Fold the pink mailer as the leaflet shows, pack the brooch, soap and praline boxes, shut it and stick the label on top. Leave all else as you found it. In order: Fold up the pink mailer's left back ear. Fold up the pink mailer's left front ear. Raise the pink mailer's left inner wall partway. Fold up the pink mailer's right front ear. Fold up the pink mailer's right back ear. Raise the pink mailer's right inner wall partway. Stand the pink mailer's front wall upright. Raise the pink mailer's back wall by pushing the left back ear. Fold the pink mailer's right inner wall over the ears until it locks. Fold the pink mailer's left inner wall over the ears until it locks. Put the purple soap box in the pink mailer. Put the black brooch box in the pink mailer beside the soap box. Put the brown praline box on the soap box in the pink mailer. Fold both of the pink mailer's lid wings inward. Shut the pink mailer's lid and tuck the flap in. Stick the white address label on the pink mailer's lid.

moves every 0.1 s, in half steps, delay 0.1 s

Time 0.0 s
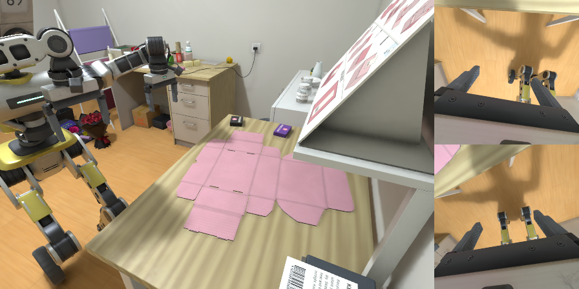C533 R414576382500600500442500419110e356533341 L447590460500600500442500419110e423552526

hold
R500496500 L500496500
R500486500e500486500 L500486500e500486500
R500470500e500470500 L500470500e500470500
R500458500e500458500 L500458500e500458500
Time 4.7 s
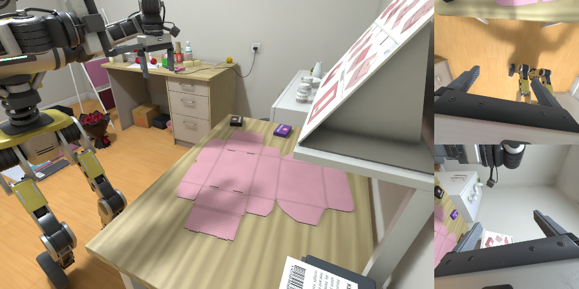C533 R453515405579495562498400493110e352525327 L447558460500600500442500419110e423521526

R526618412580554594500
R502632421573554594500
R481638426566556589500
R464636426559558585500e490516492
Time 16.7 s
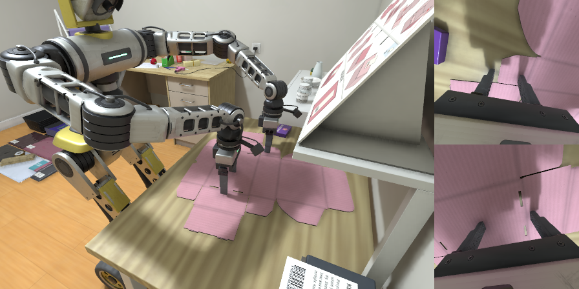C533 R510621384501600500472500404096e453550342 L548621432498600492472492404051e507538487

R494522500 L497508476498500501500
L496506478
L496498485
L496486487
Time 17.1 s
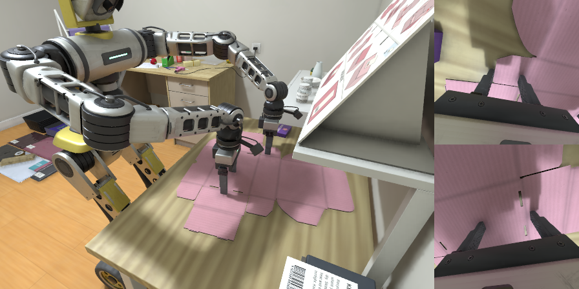C533 R510621384501600500472500404096e453550342 L548621429498600493473493404051e507538485

Re498510501 L495468483492500502500e499478504
L493458475488500503500
L490454465483500505500
L487460464477500507500
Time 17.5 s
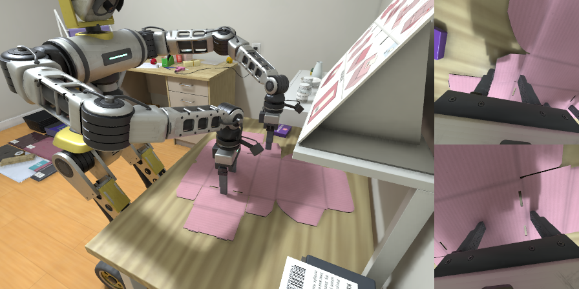C533 R510621384501600500471500404096e453550342 L547613427497599487473487405052e507533487

L496484495470502511500
L507514531466502512500
L510538541465500510500
R496522499 L507544525467498510500
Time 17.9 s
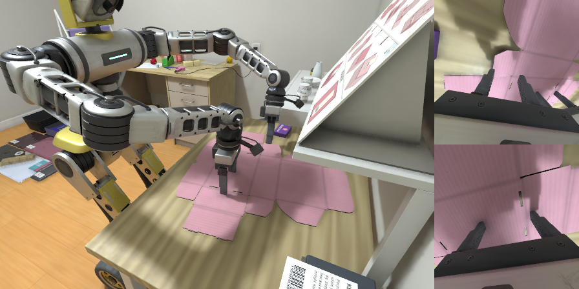C533 R510621384501600500471500404096e453550342 L548613430490593465474464410050e506539499

L503532503473500508500
L499510488479500506500
L494488471481500506500
L490474457483500505500e499498498
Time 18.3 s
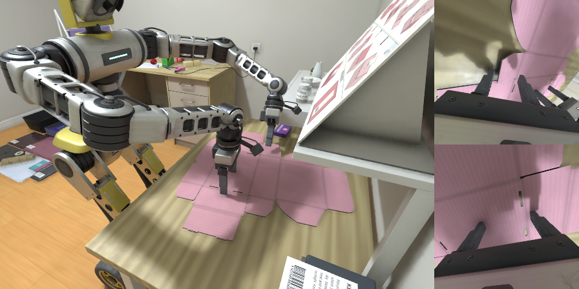C533 R510621384501600500471500404096e453550342 L547616428486585450476448418050e505546502

L485470442496500501500e506480477
L478474425512500499500e513468446
L479492429522500496500
L485510442521500494485
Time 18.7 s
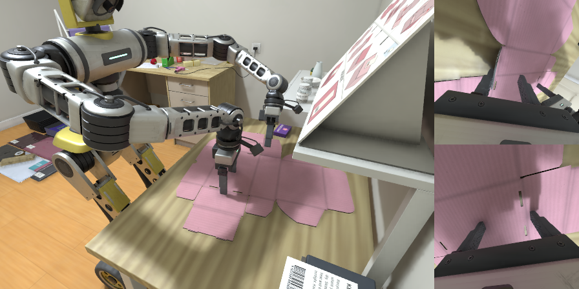C533 R510621384501600500471500404096e453550342 L543611415487588454476452416051e507541493

L490530459513500496500
L495540474504500499474
L499538490
L500536494
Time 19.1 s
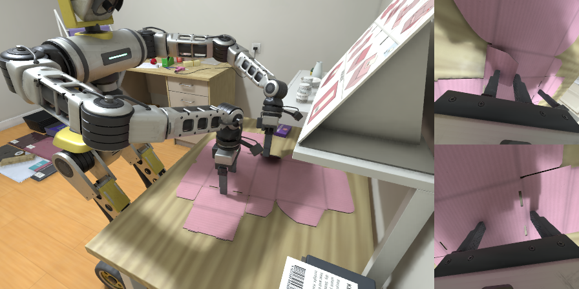C533 R510621384501600500471500404096e453550342 L542614410489591460475459413029e507542486

L500538494
L499532496498500501521
L495504506504500499500
L489456518510500497500e502452522
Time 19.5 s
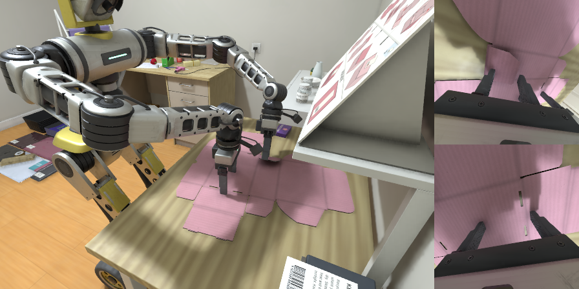C533 R510621384501600500471500404096e453550342 L541616410489592464474462411050e507541485

L471432536515498496500e500428535
L452446549517498495500e494426550
L435474563517500495500
L425496570516500497500
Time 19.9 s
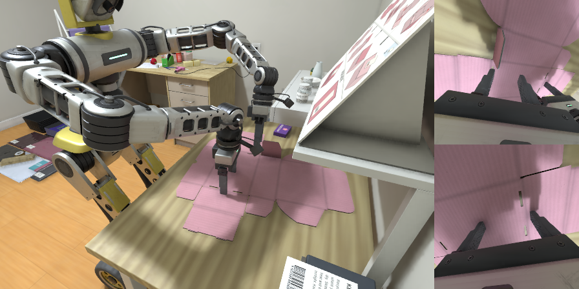C533 R510621384501600500471500404096e453550342 L531605420494597475473474407050e506527495

L419522573516500497500
L419538573516500497500
L421542571514500498500e488510551
L426542567514500498500e488528553
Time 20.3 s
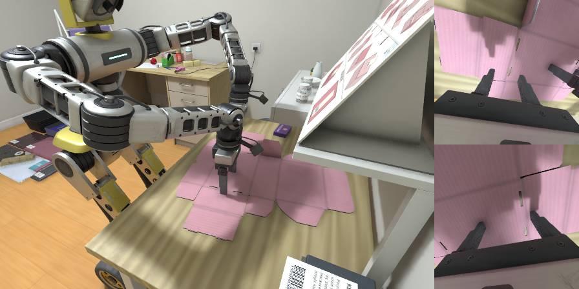C533 R510621384501600500471500404096e453550342 L513611436496599486473485405050e503524507

L440542553512500497500e492530538
L458540535508502498500e496530522
L478538519e499534511
L493534506e501528504
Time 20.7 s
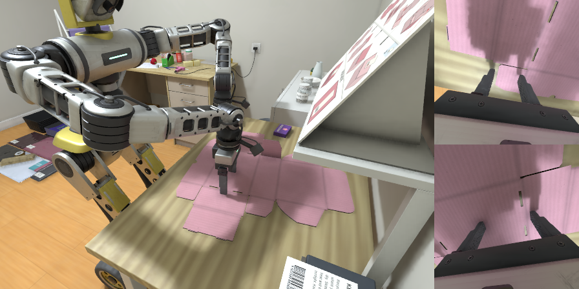C533 R510621384501600500471500404096e453550342 L503619444498600491472491404050e502531513

L502522499
hold
hold
L500510487
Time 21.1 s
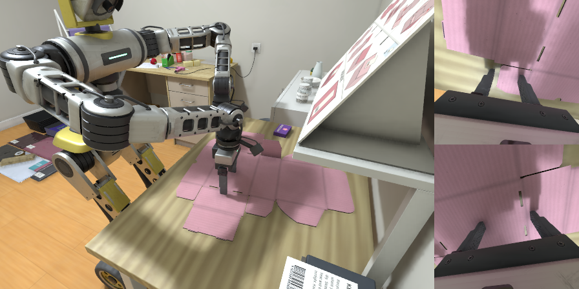C533 R510621384501600500471500404096e453550342 L503621445498600492472492404050e502533513

L498508480
L497508474496502501500
L498506478
L499496482
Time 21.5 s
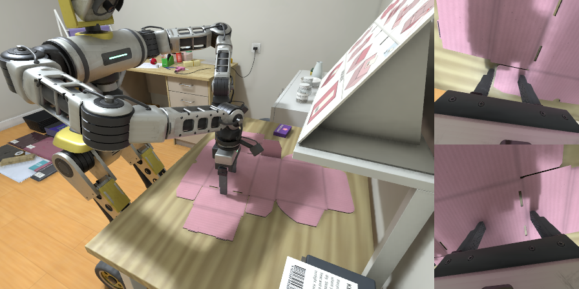C533 R510621384501600500471500404096e453550342 L503621442498600494472494404051e503533509

L500484485
L498468480490500503500
L497458474487500504500
L494452464481502506500
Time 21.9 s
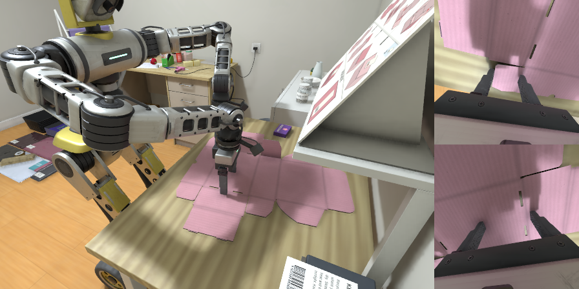C533 R510621384501600500472500404096e453550342 L502616441497600491472490404052e502531511

L494456464474502505500
L505482494469502507500
L515512529465502510500
L516536539465500510500
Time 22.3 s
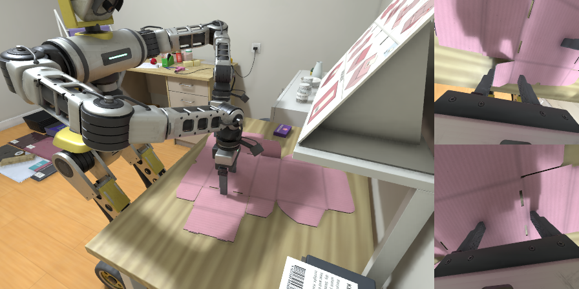C533 R510621384501600500472500404096e453550342 L503611441492596472472471408050e497533523

L509542524467500510500
L503530503473500508500
L499510488479500506500
L494488471479500506500e499500502
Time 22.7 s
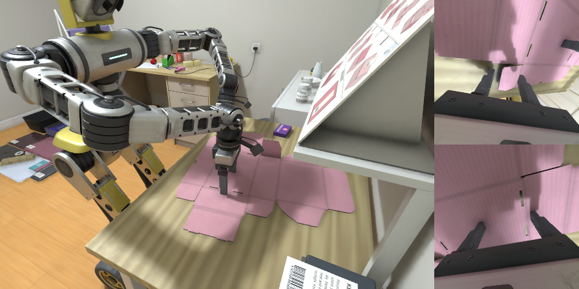C533 R510621384501600500472500404096e453550342 L503617443486587453475451416050e491539531

L490474457481500506500e505496494
L485468442496500501500
L479474429514500498500
L480490431521500494500
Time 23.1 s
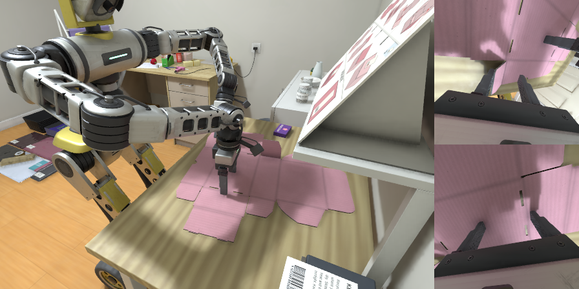C533 R510621384501600500472500404096e453550342 L500611432485586451476449418050e496537524

L483510442521500494485
L488530460513500496500
L495540476504500499474
L499536490
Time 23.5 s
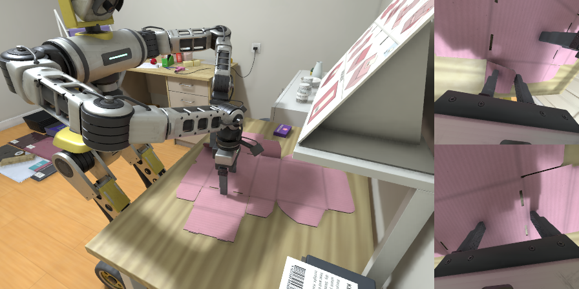C533 R510621384501600500472500404096e453550342 L497614423489591460474459413032e503536511

R497522503 L500534492
L500536494
L503532495497500503519e503512495
Re501510504 L512502499502500501500e502492493
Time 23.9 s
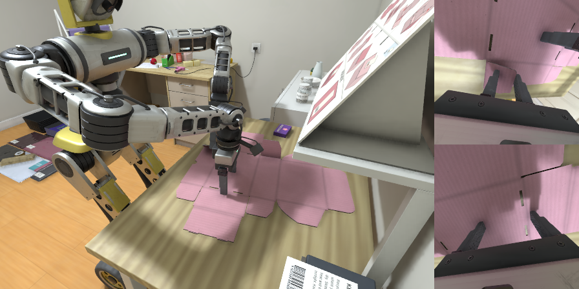C533 R510621384501600500472500404096e453551342 L497615423490592462474461412036e503535509

L528470504508500500500e499476498
L551438510512502497500
L571446521513502496500
L583468536513500496500
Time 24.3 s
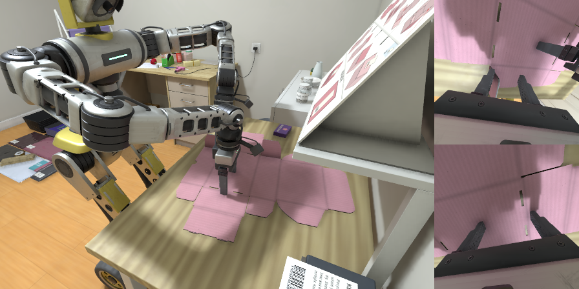C533 R510621384501600500472500404096e453551342 L507606425492595471473470409051e503529508

L586490552515500496500
L575512572515500496500e492498523
L561530588513500496500e489504532
L553540597513500496500e486510537
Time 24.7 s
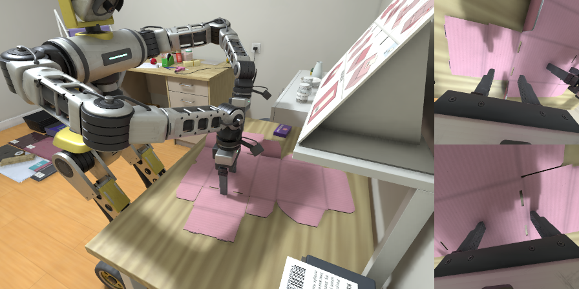C533 R510621384501600500472500404096e453550342 L523607440495598482472481406051e501529513

L549542598513500496500e485516540
L542540586512500497500e486510531
Re501504504 L533538570510500497500e490510517
L520532540508500498500
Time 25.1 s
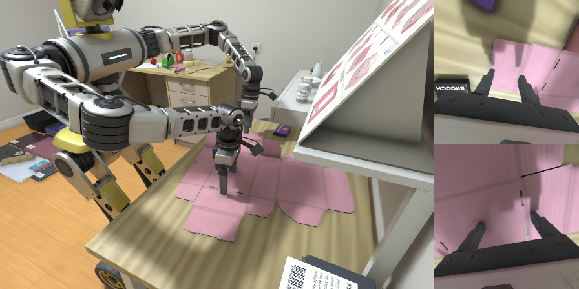C533 R510621384501600500472500404096e453550342 L532616459497599490471490405051e499532520

L509528516
L503528503
L502524499
L502516499
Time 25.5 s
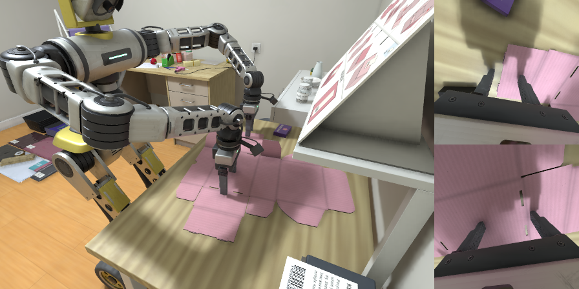C533 R510621384501600500472500404096e453550342 L533621461497600492472492405051e499534519

hold
hold
R496522501 L497510484
L492510473498498501500
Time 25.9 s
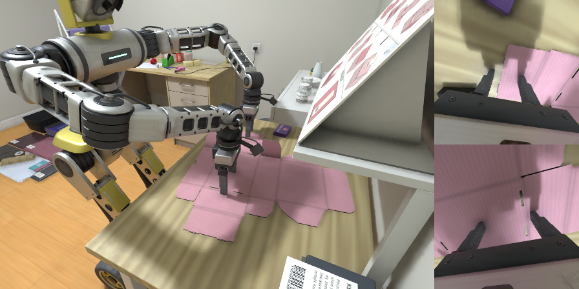C533 R510621384501600500472500404096e453550342 L533621461498600493472493404052e499534518

L491508467
L490506474
L495500483
L497490488
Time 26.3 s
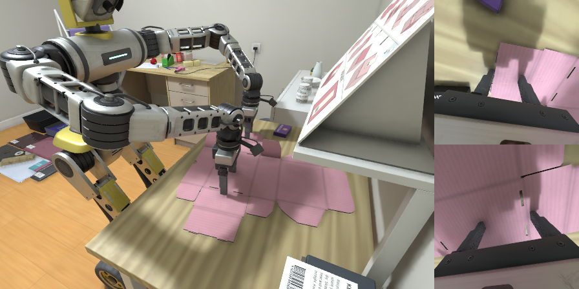C533 R510621384501600500472500404096e453550342 L532621457498600493472493404051e500534516

L496476487
L495464483
L493458475494500502500
L490456465492500502500
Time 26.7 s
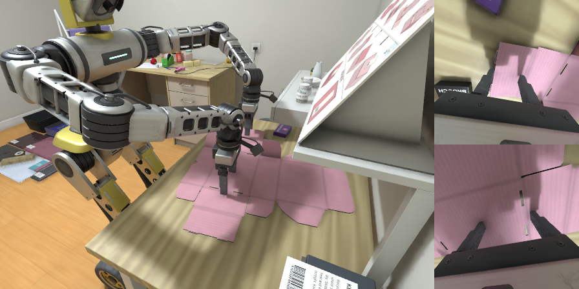C533 R510621384501600500472500404096e453550342 L531614456498600493473493404052e500531518

L488458458488500503500e499484498
L488468460483502505500e497488503
L499498498472502510500
L512530540464500513500
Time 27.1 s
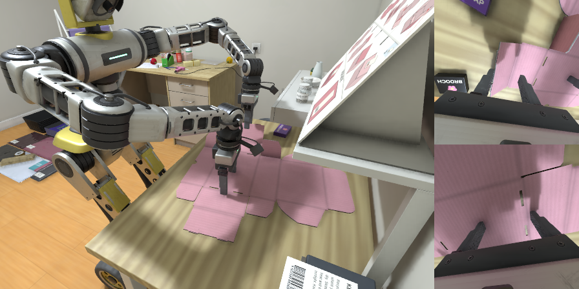C533 R510621384501600500472500404096e453550342 L530607453495598483473482406051e498530520

L514552548460500512500
L509552531461500509500
L504536507471500508500
L500512487479500506500
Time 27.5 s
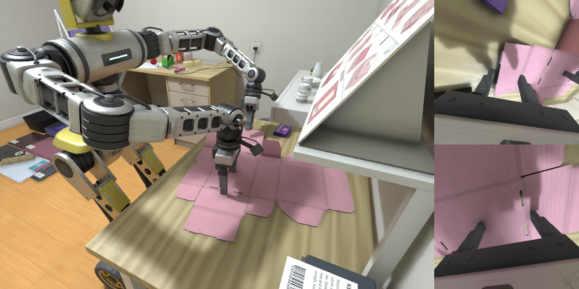C533 R510621384501600500472500404096e453550341 L532617459488590458475456414051e493540530

L492486465487500504500
L485474448498500501500
L482478432517500495500e533468455
L480490423537502491500
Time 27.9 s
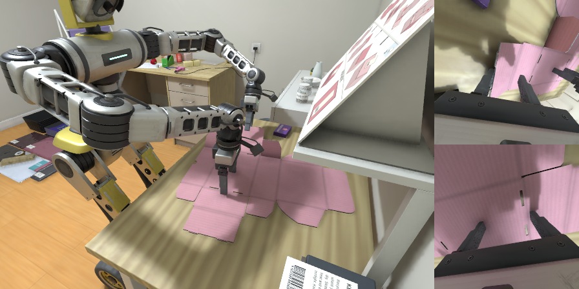C533 R510621384501600500472500404095e453550342 L529613450488590457475456414051e495537526

L482498432544500487500
L487500448540500486500
L492484465527500492500
L496468478
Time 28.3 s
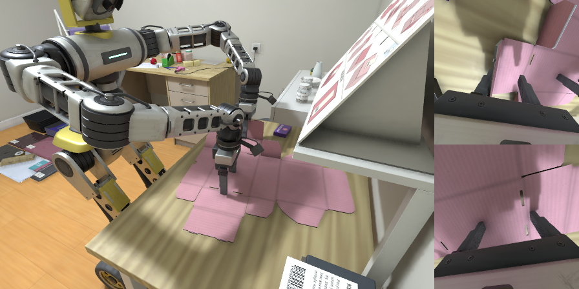C533 R510621384501600500472500404095e453549342 L526611439496599484473484405051e503530509

L497474484502500499500
hold
hold
hold
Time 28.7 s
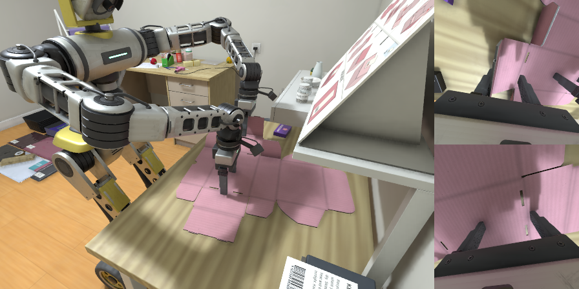C533 R510621384501600500472500404095e453549342 L526608438496599486473485405051e503528508

L495478476494500502500
L489456453490500503504e500480487
L482450432488502503500e504478472
L478462423488502503504e507484460
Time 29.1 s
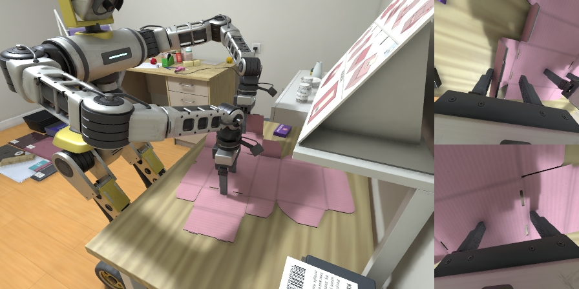C533 R510621384501600500472500404095e453550342 L524600430495598482473481406056e504524505

L472478419490500503500
L464492427
L438494466496500501500
L410490507
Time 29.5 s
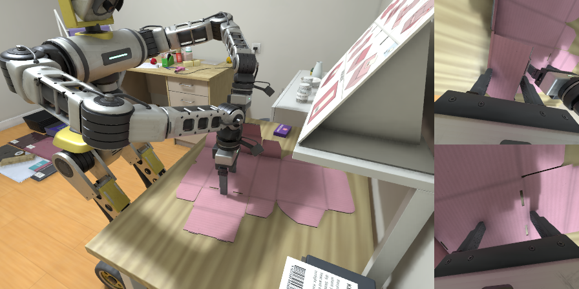C533 R510621384501600500472500404095e453550342 L514596417494597478473477407060e505522497

L400488527498502501500e487474535
L405492524500508500500e489476520
L433502507501532498500e497488497
L464512490502556493536
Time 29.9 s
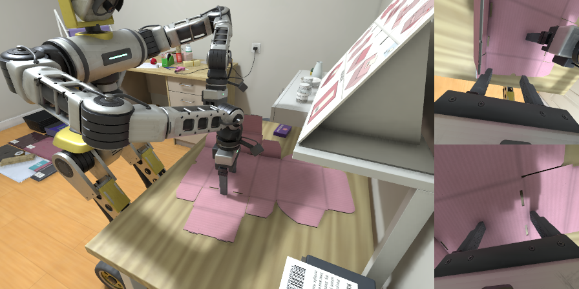C533 R510621384501600500472500404095e453550342 L495595421494597478463477410060e503518501

L496522480504568491500
L520530477505572488500
L542536479505572488500
L558540479505572488500e509526460
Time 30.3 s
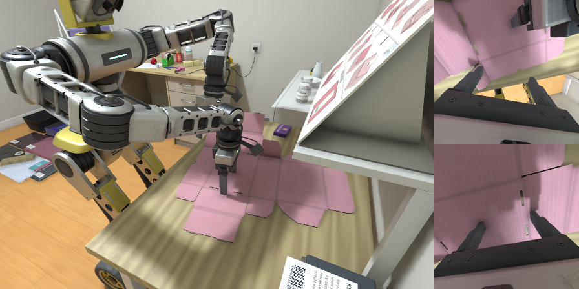C533 R510621384501600500472500404095e453550342 L498600417492599485421485441096e505523493

L565542479503574489500e507526460
L565542479503574489500
L567540479502574487500
L565540479504572486500
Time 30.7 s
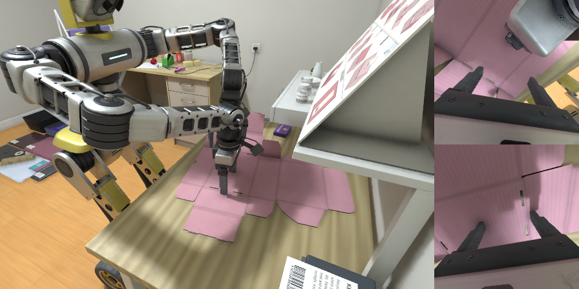C533 R510621384501600500472500404095e453550342 L512609412494599492401493491096e507530484

L555542482503562489500
L546544485502550491500
L527542492500530494500e498520480
R493516498501500502460 L510536497
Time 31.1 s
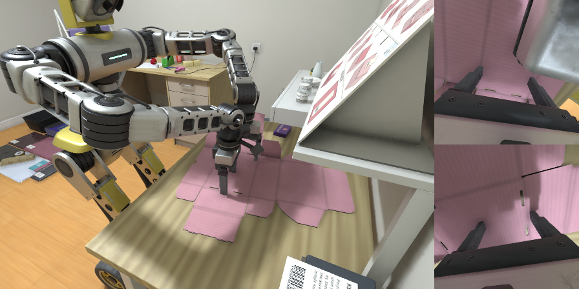C533 R510621384501600500472500404095e453550342 L521618409498600495404500527096e507536477

R480492483501500502460 L502526499
R463466467501500502464 L502518499
R448452459504500499500 L500514500
R432466459506500498500 L500518500
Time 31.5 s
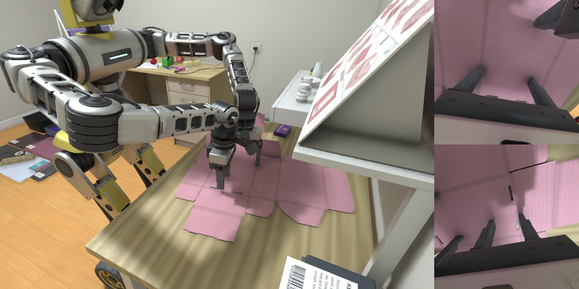C533 R502615378501600501472501404050e447546333 L521621409499600495404500528096e506538477

R417494459508500498500 L500524500
R412514463510500499500 L500528500
R427524471508500500500
R450528479506500500500
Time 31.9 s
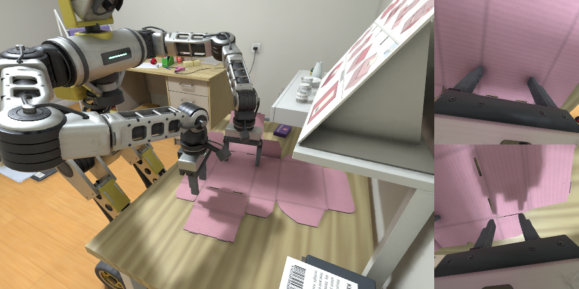C533 R485616371503600507472507404050e431547320 L521621409499600495404500528096e506538476

R476532490e478508488
R495532497e498506499
R502520499
R502510499
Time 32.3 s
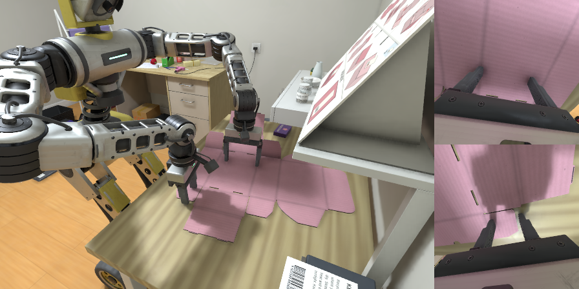C533 R481621370503600508472509404050e428548318 L521621409499600495404500528096e506538476

hold
hold
R504506507 L499528502
R504506513 L497528503
R506506519
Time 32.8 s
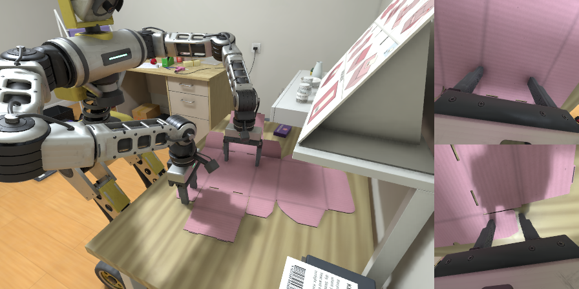C533 R482621370502600507472508404050e429549319 L521621409499600495404500528096e506538476

R506504519
R506496515
R504482515
R508466519508500498500
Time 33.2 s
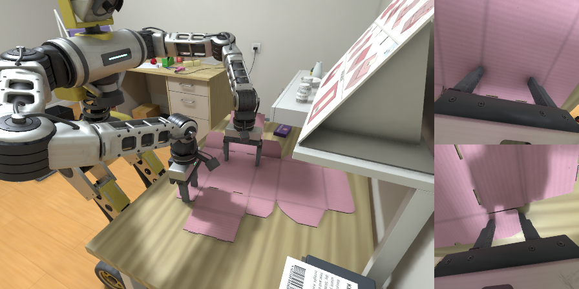C533 R482620372502600507472507404051e431548319 L521621409499600495404500528096e507538476

R509458524513500496500
R514454533519498494500
R514458535525498493500
R506484505531500491500
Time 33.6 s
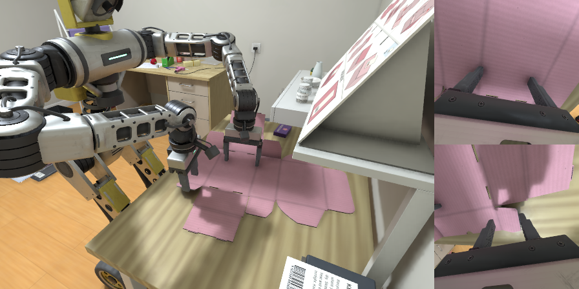C533 R483610375505599516472517405051e429546318 L521621409499600495404500528096e506538476

R494514466535500490500
R492536459535500490500
R495542474532500489500
R501532496527500492500
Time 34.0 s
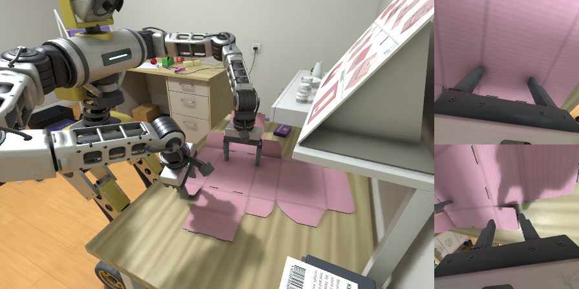C533 R481616370512591539474541413050e414551312 L521621409499600495404500528096e507538477

R505510509521500494500e485508498
R512488526521500494500
R514474542519500494500
R519472557504500499500
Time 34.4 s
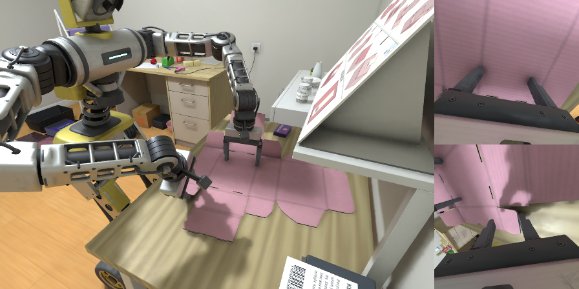C533 R483614374516583553476555420050e412552312 L521621409499600495404500528096e506538476

R521474573487498506500
R522490569479500508500
R519510557479500506485
R513530538487500504500e549502525
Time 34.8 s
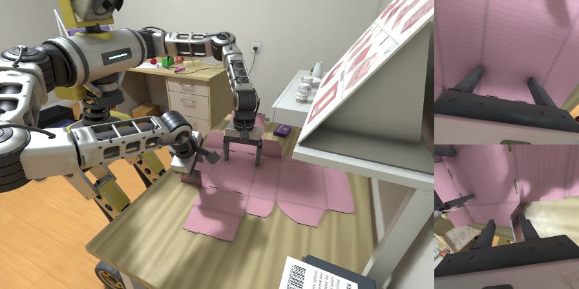C533 R486612388512590542475544414035e427551318 L521621409499600495404500528096e506538476

R509540522496500501485e526512517
R505536509e509514508
R504534507
R504536505
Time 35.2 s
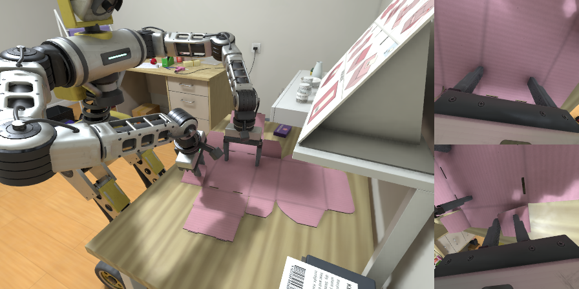C533 R488615391512591539474540412029e431552320 L521621409499600495404500528096e506538476

R502528501504500501521
R507492488497500503500
R516450477488500503500
R535434463485500504500
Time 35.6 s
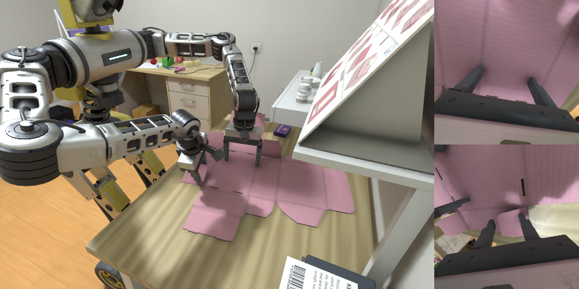C533 R489612389510593534473536411050e432550321 L521621409499600495404500528096e507538477

R552448449483498505500
R569474438483500505500
R580496431483500505500e539482528
R583520428485500504500e544494535
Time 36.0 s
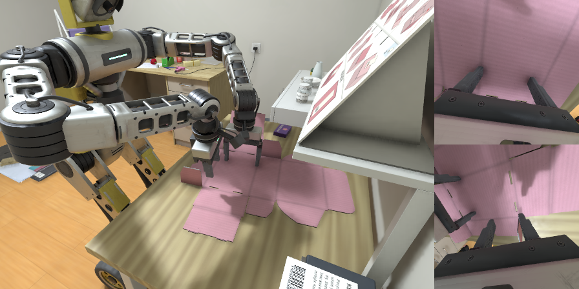C533 R503605377507597522473523407050e439544325 L521621409499600495404500528096e506538477

R585536425485500504500e546506543
R581546427487500504500e550514550
R577546430487500504500
R563544444488500501500
